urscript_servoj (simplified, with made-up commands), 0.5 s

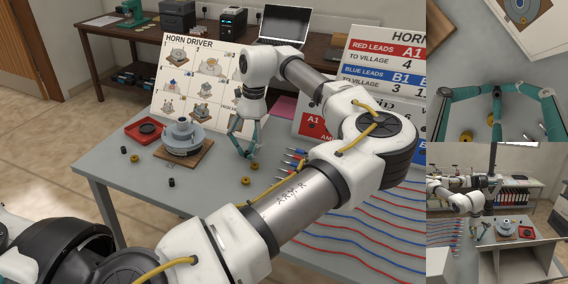R joints 125 46 -106 83 -76 89 -68, 654 -223 835, 0 0 -100, 23 -97 0, 13, tips 0 -12 200, 11 7 200, -11 7 200. Torso joints 152. Base. Camera 0 -333 1385, 75 25 -61, 32 -95 0
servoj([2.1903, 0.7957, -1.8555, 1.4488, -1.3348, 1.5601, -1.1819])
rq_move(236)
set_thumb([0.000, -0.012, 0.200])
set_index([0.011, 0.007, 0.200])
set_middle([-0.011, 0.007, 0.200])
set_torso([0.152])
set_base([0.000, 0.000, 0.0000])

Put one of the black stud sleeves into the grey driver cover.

servoj([2.2185, 0.7883, -1.8418, 1.4429, -1.3255, 1.5944, -1.1863])
rq_move(255)
set_thumb([0.000, -0.003, 0.196])
set_index([-0.001, 0.000, 0.195])
set_middle([0.001, 0.000, 0.195])
